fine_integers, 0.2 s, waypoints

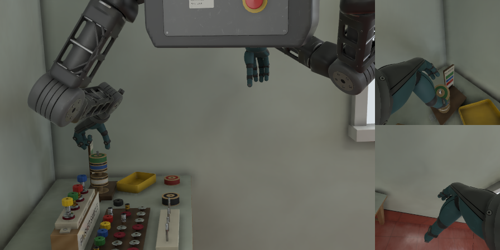R 525 74 367, 0 0 -100, 100 0 0, 96, tips 15 -12 123, 21 106 124, 4 106 125, -13 107 122. L 367 558 172, 41 -1 -91, -2 -100 0, 65, tips 15 -7 124, 24 -87 125, 6 -87 125, -10 -40 66. Base. Camera -1081 -275 591, 92 33 -21, 33 -94 -3
52482,7403,36738,22208,22215,-1,9600,1495,-1204,12306,2111,10564,12424,395,10632,12532,-1254,10668,12163,36720,55781,17183,30636,-313,6587,6503,1489,-681,12397,2414,-8676,12536,623,-8692,12522,-1006,-4047,6600,0,0,0

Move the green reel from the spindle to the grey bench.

52481,7407,36743,22207,22216,0,9600,1492,-1200,12307,2112,10562,12425,393,10631,12533,-1256,10666,12164,36682,55653,17090,30638,-309,6582,6494,1493,-683,12398,2412,-8694,12536,620,-8710,12525,-1013,-4095,6567,-11,-5,1
